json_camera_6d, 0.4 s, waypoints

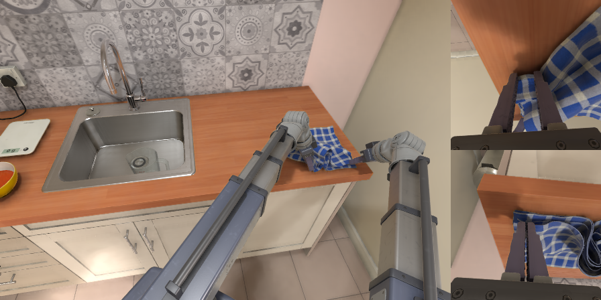R 475 43 891, -10 24 97, -99 10 -12, 2. L 311 54 898, 41 59 70, -16 -71 69, 24. Camera 1611, 0 -70 -72
{"right": {"position": [0.475, 0.043, 0.891], "rotation": [0.123, 0.967, -0.224, -0.988, 0.098, -0.121], "gripper": 0.002}, "left": {"position": [0.311, 0.054, 0.898], "rotation": [-0.898, 0.391, 0.199, -0.156, -0.708, 0.689], "gripper": 0.024}}

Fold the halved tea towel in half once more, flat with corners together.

{"right": {"position": [0.479, 0.043, 0.892], "rotation": [0.124, 0.966, -0.227, -0.988, 0.099, -0.121], "gripper": 0.005}, "left": {"position": [0.311, 0.053, 0.898], "rotation": [-0.898, 0.392, 0.200, -0.156, -0.708, 0.689], "gripper": 0.024}}
